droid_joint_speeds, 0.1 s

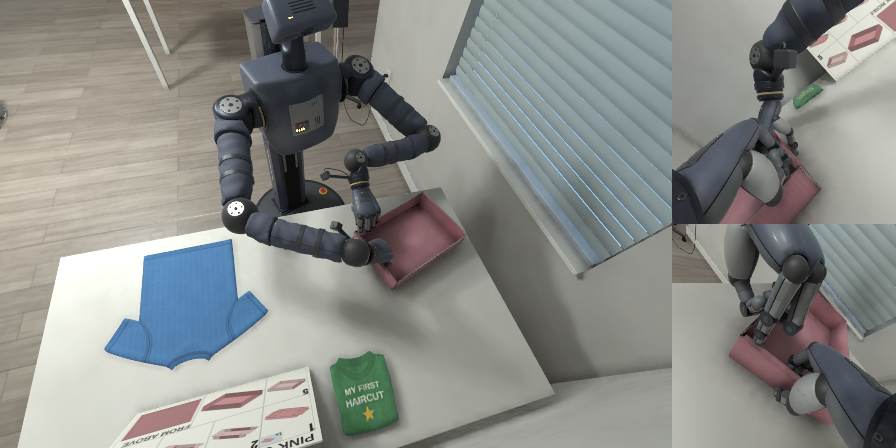R joints 80 25 -83 68 111 -68 -58, 589 -47 804, 1 0 -100, -8 100 0, 5, tips 15 38 123, 21 58 125, 4 59 125, -13 58 121, -27 56 110. L joints 69 24 -81 121 14 -82 75, 512 -40 856, 39 -15 -91, -86 30 -42, 0, tips 21 -44 80, 17 -49 125, 6 -43 75, -10 -40 66, -22 -38 60. Torso joints 550. Base. Camera 856 -404 1677, -42 32 -85, 54 84 5

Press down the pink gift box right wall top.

[0.00, 0.00, 0.00, 0.00, 0.00, 0.00, 0.00, 1.00, 0.000, 0.000, 0.000, 0.000, 0.000, 0.000, 0.000, 0.000, 0.000, 0.000, 0.000, 0.000, 0.000, 0.000, 0.000, 0.00, 0.00, 0.00, 0.00, 0.00, 0.00, 0.00, 1.00, 0.000, 0.000, 0.000, 0.000, 0.000, 0.000, 0.000, 0.000, 0.000, 0.000, 0.000, 0.000, 0.000, 0.000, 0.000, 0.000, 0.000, 0.000, 0.00]
